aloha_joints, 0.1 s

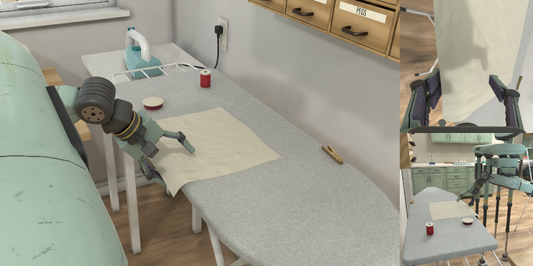R joints -6 86 78 127 107 68 56, 438 -474 882, 1 -64 -77, 1 -76 64, 84. Torso joints 590. Camera -326 -158 1429, 78 -39 -49, -44 -90 1
[-0.105, 1.506, 1.357, 2.216, 1.867, 1.185, 0.985, 0.70, 0.590]

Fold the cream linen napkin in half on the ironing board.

[-0.094, 1.538, 1.310, 2.200, 1.815, 1.205, 0.989, 0.70, 0.590]
